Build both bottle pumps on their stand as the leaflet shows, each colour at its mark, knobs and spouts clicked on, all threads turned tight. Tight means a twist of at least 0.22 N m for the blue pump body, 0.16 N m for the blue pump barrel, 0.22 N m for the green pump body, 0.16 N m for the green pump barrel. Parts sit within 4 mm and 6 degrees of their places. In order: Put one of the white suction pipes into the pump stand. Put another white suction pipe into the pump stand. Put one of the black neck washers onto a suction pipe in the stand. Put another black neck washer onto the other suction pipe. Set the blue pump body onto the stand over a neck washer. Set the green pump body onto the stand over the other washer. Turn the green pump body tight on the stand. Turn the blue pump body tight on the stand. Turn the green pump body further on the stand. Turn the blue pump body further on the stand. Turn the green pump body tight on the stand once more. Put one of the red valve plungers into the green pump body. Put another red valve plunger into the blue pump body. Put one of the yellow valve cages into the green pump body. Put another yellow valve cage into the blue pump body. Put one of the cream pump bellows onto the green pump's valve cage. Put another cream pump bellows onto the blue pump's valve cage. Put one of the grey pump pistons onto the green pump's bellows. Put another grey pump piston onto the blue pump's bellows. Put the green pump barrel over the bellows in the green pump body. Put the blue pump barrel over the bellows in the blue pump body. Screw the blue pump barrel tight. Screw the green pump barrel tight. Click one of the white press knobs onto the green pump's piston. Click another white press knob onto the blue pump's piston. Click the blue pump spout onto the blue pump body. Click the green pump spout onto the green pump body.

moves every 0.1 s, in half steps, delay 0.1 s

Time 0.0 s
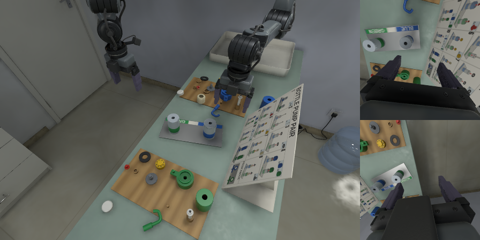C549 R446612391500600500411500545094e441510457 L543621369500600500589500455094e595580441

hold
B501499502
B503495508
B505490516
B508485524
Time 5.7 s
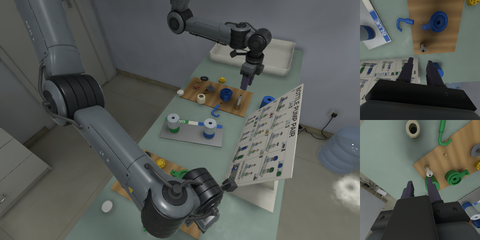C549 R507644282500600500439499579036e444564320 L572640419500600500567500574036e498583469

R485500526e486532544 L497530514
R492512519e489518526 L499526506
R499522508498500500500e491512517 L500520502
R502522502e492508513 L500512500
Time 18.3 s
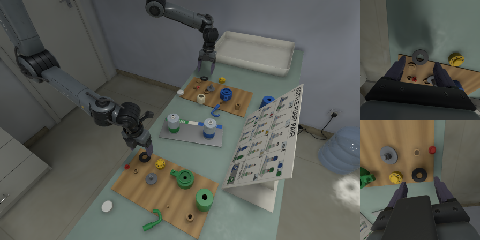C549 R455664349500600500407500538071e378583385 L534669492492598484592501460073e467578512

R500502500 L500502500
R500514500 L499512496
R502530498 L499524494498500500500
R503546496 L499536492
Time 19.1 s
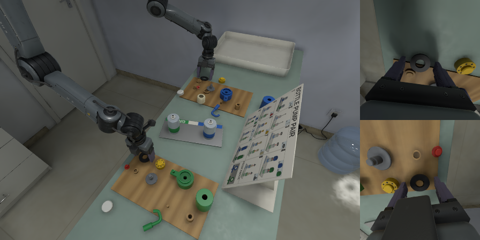C549 R456677349500600500407500538071e381583381 L533679490492598484592501460073e469578512

hold
hold
R500500500500500500460 L500498502500500500460
R500500500500500500460 L500500502500500500460
R500500500500500500460 L500500500500500500460
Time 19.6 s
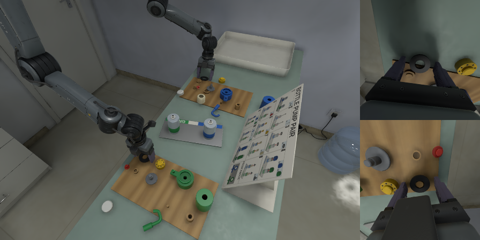C549 R456678349500600500407500538071e382583380 L533680490492598484592501460073e469578512

L500500498500500500460
R500500500500500500460
hold
hold
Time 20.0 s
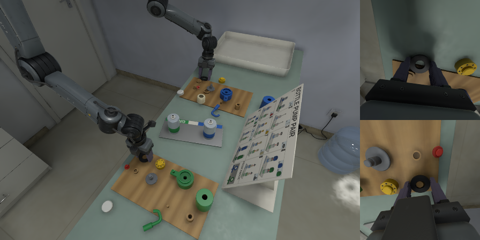C549 R456678349500600500407500538051e382583380 L533680490492598484592501460049e470578512

hold
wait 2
R500492500 L502478502
R500480500 L500458500
R502470502 L495452485e476504487
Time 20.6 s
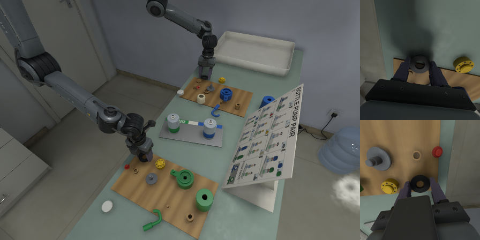C549 R456676349500600500407500538050e382583380 L533676490492598484592500460049e469578512

R501464504 L487452459502500498500
R498458510 L479450427
R500454520 L472452407502500498500
R502452533 L471454395504500499500e466510443
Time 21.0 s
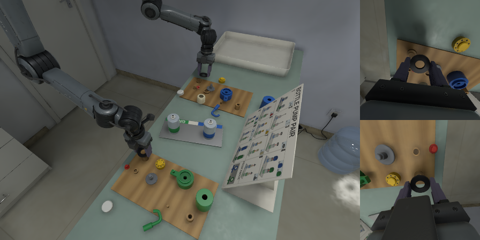C549 R456668351500600500407500538050e379583384 L530665479494599485592500460049e462580507

R503450539 L467458390504500499500e468508441
R502452545 L468462388504500499500
R503456549 L467466390504500499500
R505458552 L467466390504500499500
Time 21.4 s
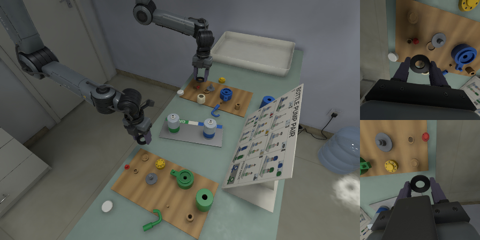C549 R456658358500600500407500538050e375583391 L523657458495599488592500460049e455581496

R503460551 L468468388505500497500
R502464553 L468472388505500497500
R502468555 L467474390504502499500
R503472551 L468474388504502499500
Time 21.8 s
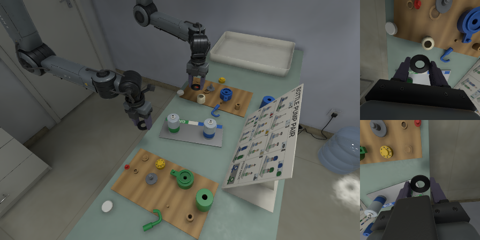C549 R457648372500600500407500538050e372582396 L515649430497600493592500460049e456582492

R503476549 L466476386505500497500
R503484547 L466480388505500497500
R504492543 L466484388504500499500
R502502533 L468488388504500499500
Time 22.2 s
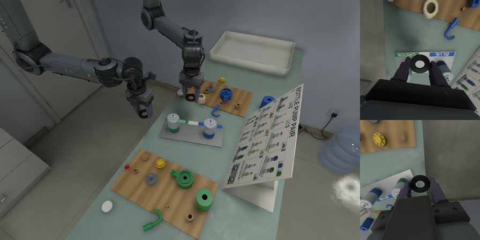C549 R458643383500600500407500538050e369582396 L508644405499600497592500460049e466584483

R502510525 L469492395502500498500
R501518516 L474504412502500498500
R501522508 L478516431
R500520502 L489522459500500500500
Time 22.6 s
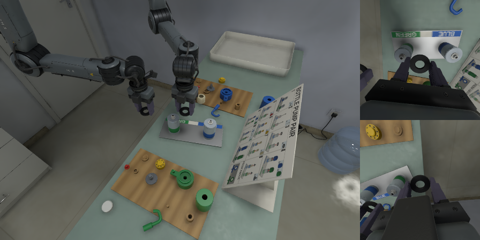C549 R458646388500600500407500538050e369582394 L501644383500600500592500460049e476582468

R500514502 L497526485
L498518500
R500502500
hold
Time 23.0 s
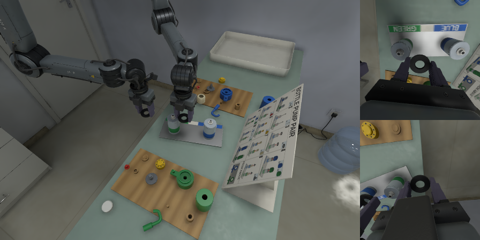C549 R458649388500600500407500538050e369582392 L500649379500600500592500460049e480581464

hold
hold
hold
B504503500
B513511500
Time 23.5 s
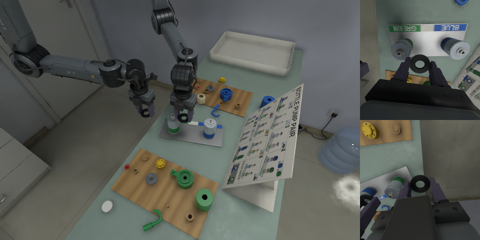C549 R458649388500600500407500538050e369582392 L500649379500600500592500460049e480581464

B524521500
L510498500 B532529500
B536533500
B535531500
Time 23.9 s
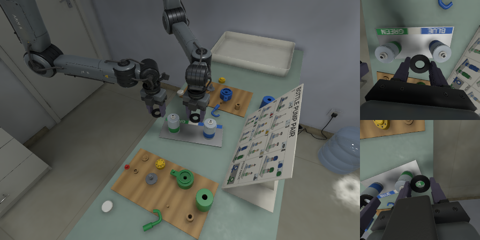C549 R473649387500600500407500538050e381582392 L515649379500600500592500460049e492581464

R500500500 B528525500
B517515499
hold
hold
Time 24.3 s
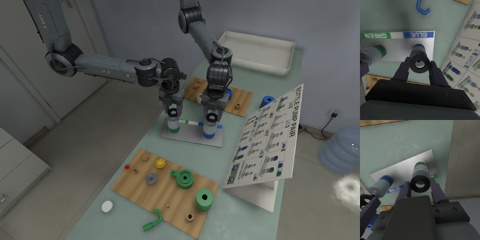C549 R489649387500600500407500538050e398582392 L530648379500600500592500460049e509581463

hold
hold
hold
hold
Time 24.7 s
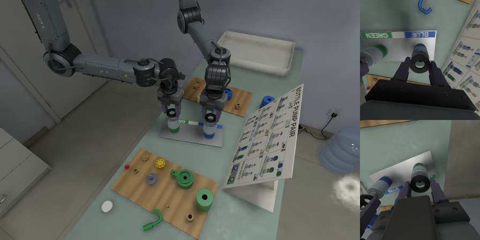C549 R487649387500600500407500538050e398582392 L529649379500600500591500460049e508581463

hold
hold
R502506500 L500506500
R502514500 L502514500
R502520500 L502522502
